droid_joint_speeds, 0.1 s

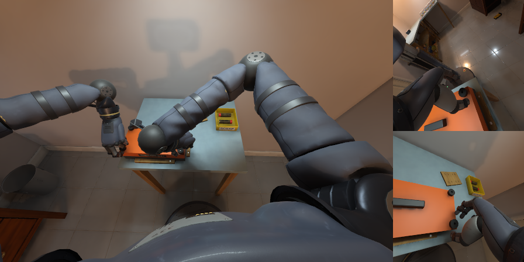R joints 92 6 -105 118 73 -107 160, 378 -13 96, -5 6 -100, 67 -74 -8, 42, tips 12 17 124, 25 75 125, 5 74 125, -10 41 59, -22 40 53. L joints 93 40 -107 94 113 -99 -137, 445 222 96, 8 -1 -100, 98 -18 8, 43, tips 21 -18 125, 23 -76 126, 6 -75 125, -9 -40 59, -21 -40 53. Torso joints 710. Base. Head -14 55. Camera 121 -17 570, 56 -14 -82, -24 -97 0

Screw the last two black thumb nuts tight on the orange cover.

[0.71, 0.66, -0.23, 0.62, -0.15, 0.47, -0.98, 0.37, 0.001, 0.013, 0.012, 0.000, 0.000, 0.000, 0.001, -0.012, 0.013, 0.001, 0.008, 0.034, 0.002, -0.010, 0.007, 0.23, 0.38, 0.03, -0.40, 0.41, -0.26, 0.12, 0.37, 0.000, 0.000, 0.000, 0.010, 0.006, 0.002, 0.000, 0.000, 0.000, 0.000, 0.000, 0.000, 0.000, 0.000, 0.000, -0.004, 0.000, 0.000, 0.00, 0.00, 0.00]
